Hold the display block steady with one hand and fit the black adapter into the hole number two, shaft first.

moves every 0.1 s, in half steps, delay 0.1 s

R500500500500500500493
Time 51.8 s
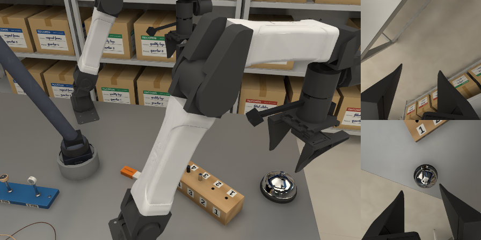C533 R554605370500600501459500591075 L493606506501600500459500591075

R496500501 L500500494501502499500
R490500501500500500491 L497500486500504497500
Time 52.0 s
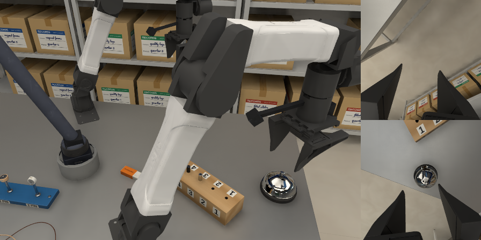C533 R553605370500600500459500591068 L493606505501600500459500591075

R479500502501498499500 L496500468503510494500
R466498506501496496493 L495500448504518490500
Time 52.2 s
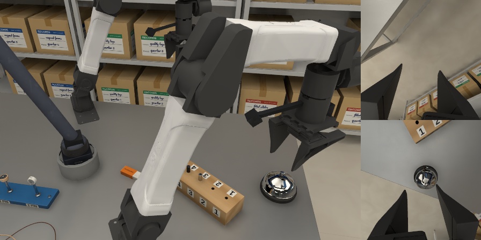C533 R552605370500600500459500591062 L492606504502600500460501592075

R449498512503496494500 L494502424507524484500
R434500516503496494493 L492504405506530480500
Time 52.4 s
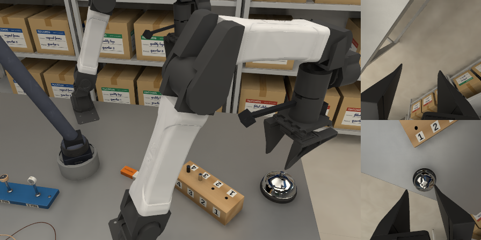C533 R549605371501600501457500590055 L492606498505600501466501594075

R424500518504494493500 L491504393505534477500
R418502518504494493493 L493502387504534479500
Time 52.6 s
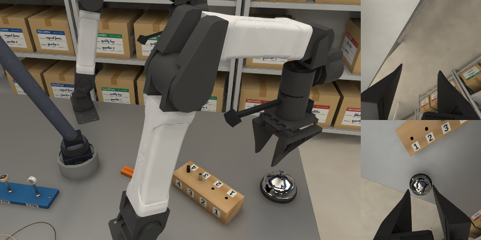C533 R540605373503600502455499589048 L491607486514599502479501598075

R414504519504494493500 L493500384504534479500
R414506519504494493494 L493500384503532477500
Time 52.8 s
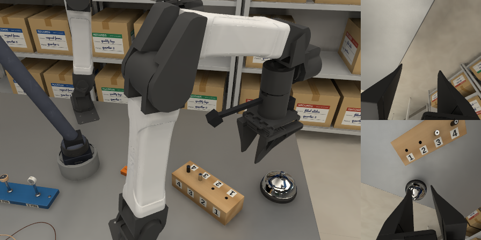C533 R534605374505600504454499589041 L491607478519598501488501599075

R412506518503492491500 L492500386501532479500
R412508518503492491500 L492502386500532477500
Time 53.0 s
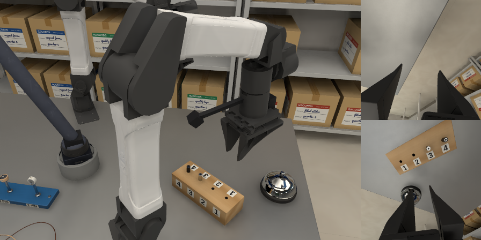C533 R524606376508600505451499587035 L490607464528596499501501600075

R412510518503492491500 L493502384500534477500
R417514516504492493500 L492502383497534477500
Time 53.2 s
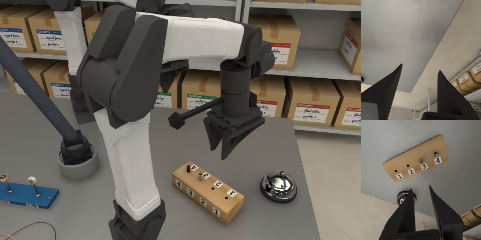C533 R518607378509599506449499586035 L489607456533594496510501600075

R431518513504494493500 L493502384496534479500
R444522512504494493497 L492504386496534479500
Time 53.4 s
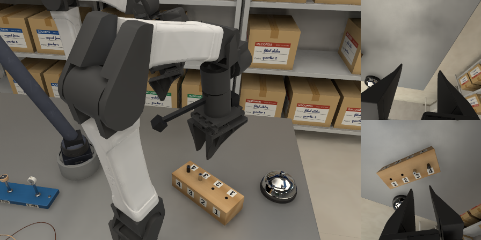C533 R510608379511599508446499584035 L488607445538592491521501598075

R460520509503496494500 L493506390494532477500
R475514506501496496500 L492510394493532479500
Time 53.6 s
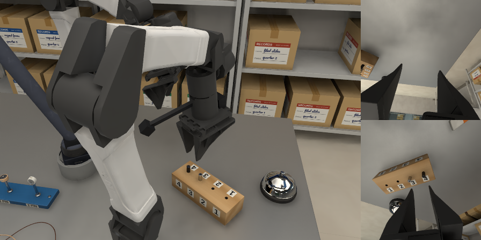C533 R505610380513599509445499583032 L488608434543589485532500595075

R487508504 L492512397490534479500
L491514401489534480500
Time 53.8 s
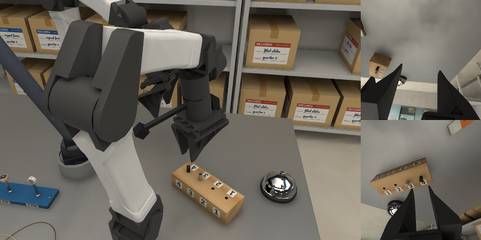C533 R503611381513599510444500583032 L487609424547585478542500591075

L492516408489534480500
L492518414489536480500
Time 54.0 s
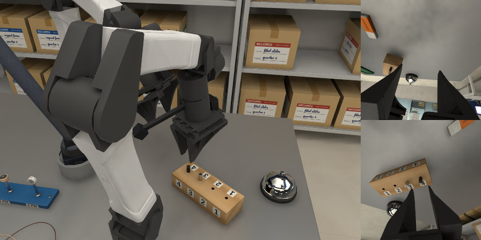C533 R502611381513599510443500582032 L486610413550580467554501584075

L495516425489534483500
L495514439489530486500
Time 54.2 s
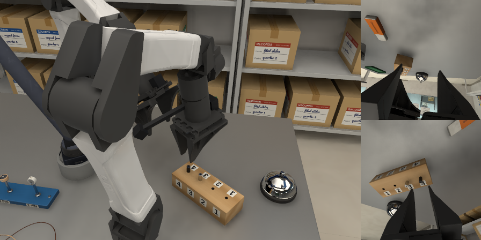C533 R502611381513599510443500582032 L485612407551577461561500579075

L497512455491522489500
L498510470493516493500
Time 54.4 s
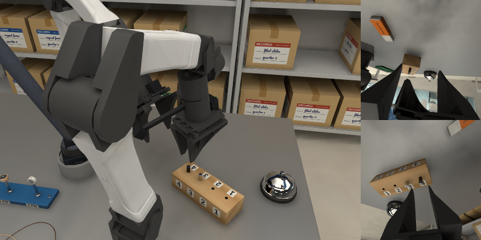C533 R502611381513599510443500582032 L485613401550573453569500573075

L500506483496510496500
hold
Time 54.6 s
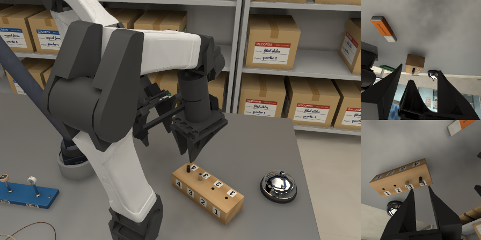C533 R502611381513599510443500582032 L485614400549571450571500571075

hold
R501502501
R503510500501504499500 L503502494
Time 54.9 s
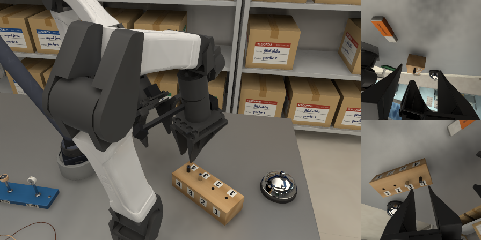C533 R502611381513599510443500582032 L485614399549571450571500570075

R504520501 L506504489499502499500
R506534503504506499500 L507506482
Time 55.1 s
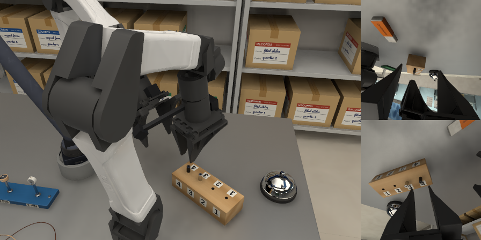C533 R502612381514599510444500583032 L485614399549571450571500570075

R507542504 L511506474497504497500
R504540504503504500500 L513508473496504496500
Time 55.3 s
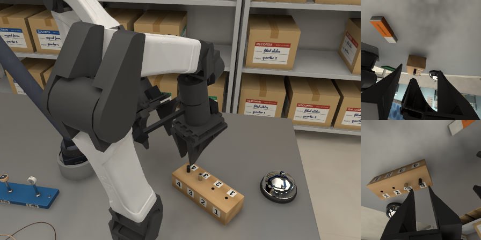C533 R503615381514598510445499583032 L485615398549571449572500570075

R501530504 L514506474496502496500
R500518503 L511504477
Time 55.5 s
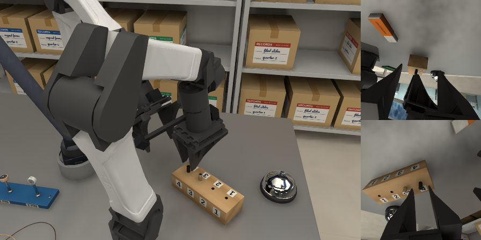C533 R503619381514598511446498584032 L486616396549570448572500569075

R500512503 L508502483497502497500
L507502490
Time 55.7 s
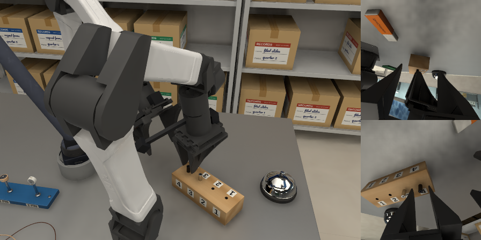C533 R503621381514598511446498584032 L487616394550569447573500569075

hold
hold
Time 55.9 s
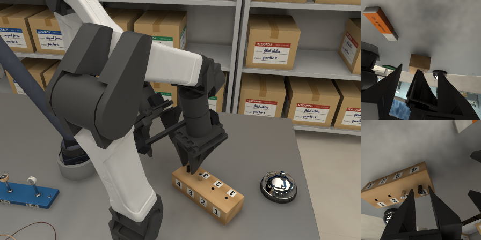C533 R503621382514598511446498584032 L488617393550569447573500569075

R500502500501502501468
hold
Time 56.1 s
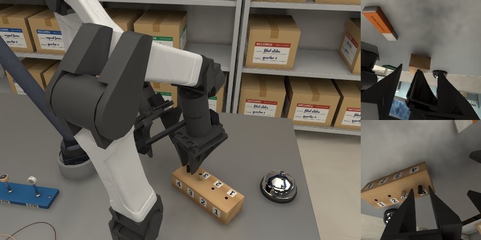C533 R503621382514598511446498584032 L488617393550569447573500569075

hold
R500500503
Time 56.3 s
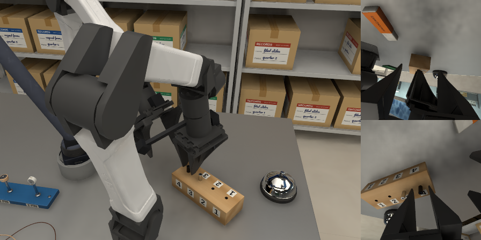C533 R503621381514598511446498584032 L488617393550569447573500569075

hold
hold
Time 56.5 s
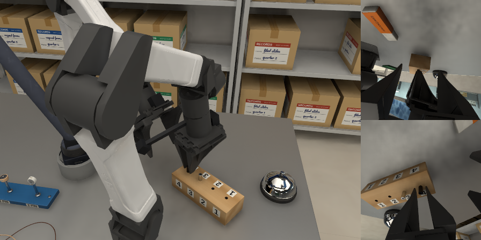C533 R503621381514598511446498584009 L488617393550569447573500569075

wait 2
R500494503
R500488503
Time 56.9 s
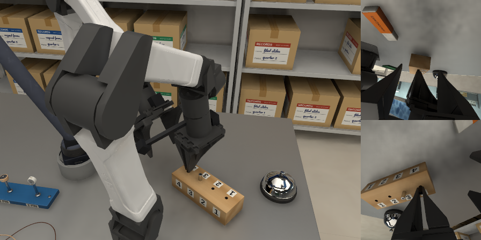C533 R503621381514598511446498584008 L488617393550569447573500569075

R499478501
R500470500
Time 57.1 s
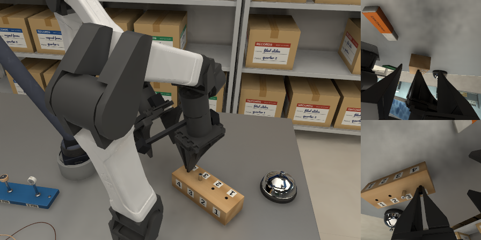C533 R503620381514598511446498584008 L488617393550569447573500569075

R499462499
R500458497 L503498494
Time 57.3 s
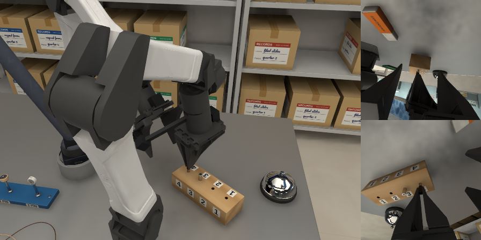C533 R503618381514598511446498584008 L488617393550569447573500569075

R506454494 L510502487
R514450489500500500500 L520504480
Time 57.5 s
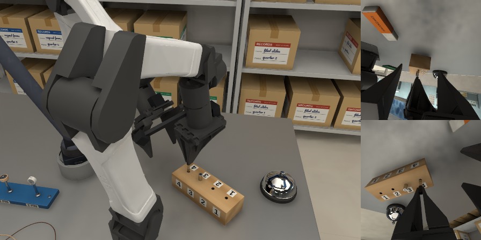C533 R503614381514598512447498584008 L488617393550569447573500569075

R528456474 L534514469499498499500
R541470459 L544524459
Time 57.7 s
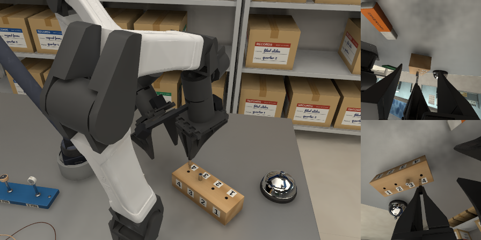C533 R505609380514598512447498585008 L490617391550569447573500569075

R546488450 L545530454
R545506452 L542530457500498500500
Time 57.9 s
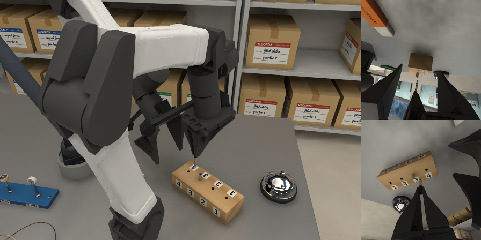C533 R508607377514598511447498585008 L493619388550568447572500569075

R538520459 L538524462
R528528471 L531520466
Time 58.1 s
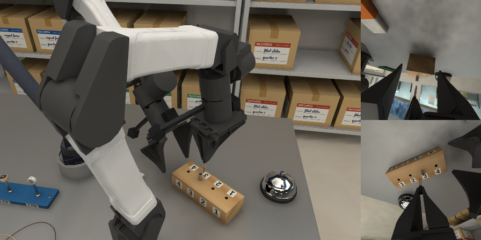C533 R513607372514598511447498585008 L497622384550568447572500569075

R517526483 L524512476
R507520493 L515508484
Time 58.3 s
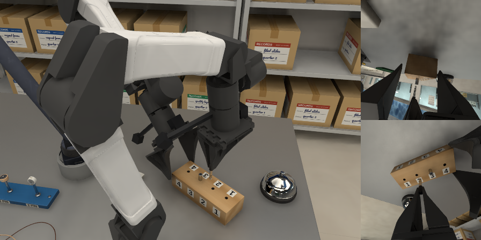C533 R516609369514598511447498585008 L500624381550569447572500569075

R501512499
hold
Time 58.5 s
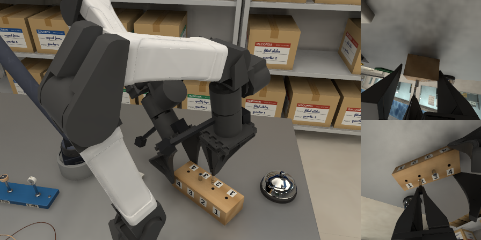C533 R517611368514598511447498585008 L501625379550569447572500569075

hold
L504500499499498499460
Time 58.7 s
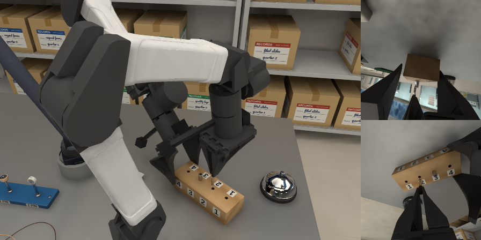C533 R516612368514598511447498585008 L502625379550569447572500569075

L504500499499498499460
L503500497497500500460
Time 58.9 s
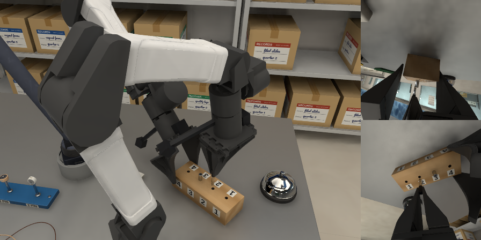C533 R516612368514598511447498585008 L502625379551569448572500569064

L503500497497500500490
L501500496499500499490
L501500496499500499490
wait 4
R503506500501496499500
R503510497
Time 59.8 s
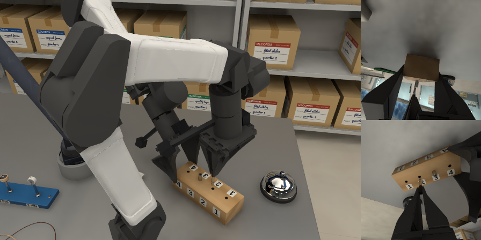C533 R516612368514598511447498585008 L502625379550569448572500569064

R501510499501496501500
R500512500
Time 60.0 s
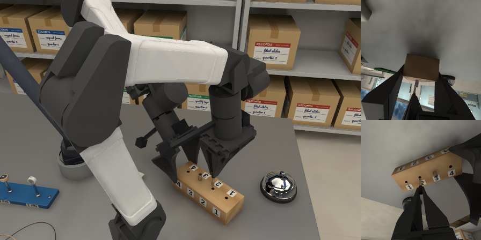C533 R517613368515598511446498584008 L502625379550569448572500569064

R501514501
R501516501
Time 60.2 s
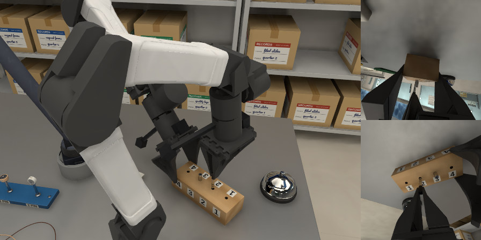C533 R517614367514598512446498584008 L502625379550569448572500569064

R501516501
R501516501
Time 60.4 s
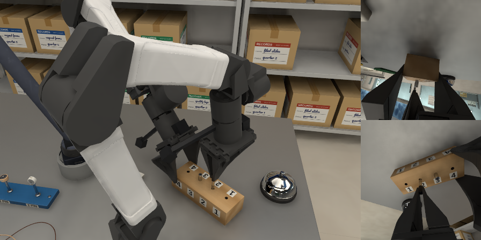C533 R517615367514598512446498584008 L502625379550569448572500569064

hold
hold
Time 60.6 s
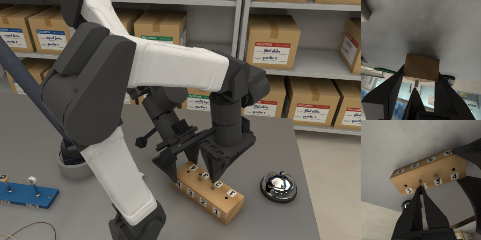C533 R517617367514598512446498584008 L502625379550569448572500569064

hold
R500506500
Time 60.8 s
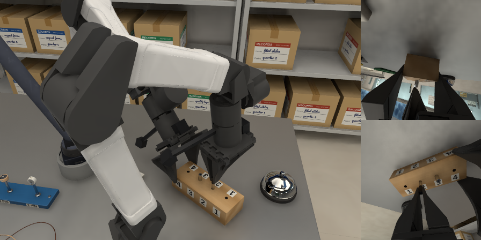C533 R517617367514598511446498584008 L502625379550569448572500569064

R500510500
R499516499
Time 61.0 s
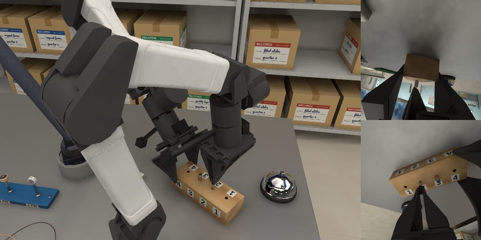C533 R517618367514598512446498584008 L502625379550569448572500569064

R499520499
R496522499
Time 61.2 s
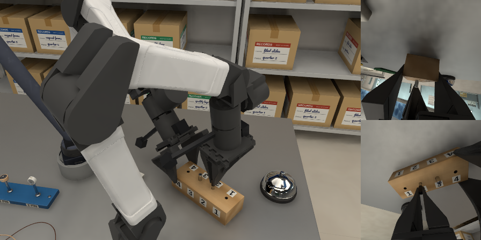C533 R517619367514598512446498584008 L502625379550569448572500569064

R496520499
R496516496
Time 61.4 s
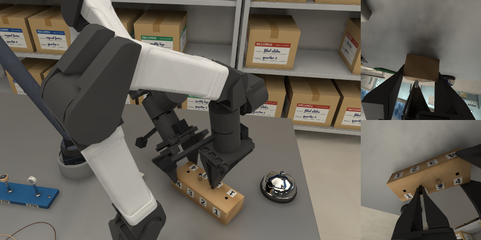C533 R517621367514598512445497584008 L502625379550569448572500569064

R496510496
hold
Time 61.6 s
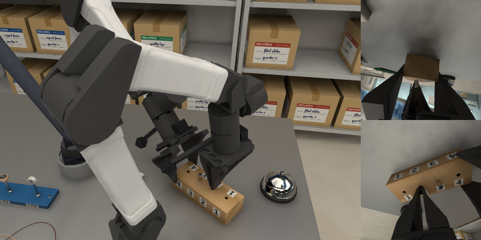C533 R517622367515598513446497584008 L502625379550569448572500569064

hold
R497510497499498501524 L503500497499500499511
hold
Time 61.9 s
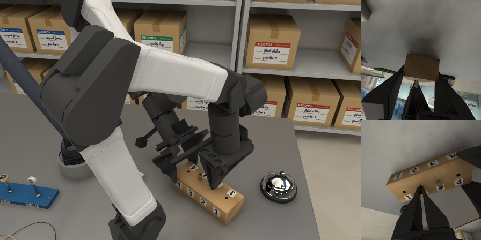C533 R517622367515598513445497584008 L502625379550569448572500569065

hold
hold
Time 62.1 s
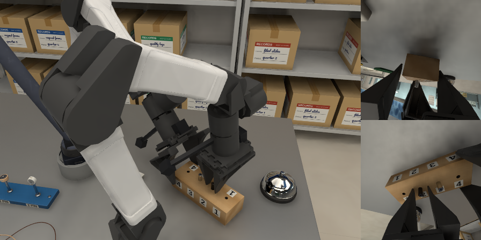C533 R516622368514598513445496584032 L502625379550569447572500569075

R501500496 L500498500
R501496496 L496496504
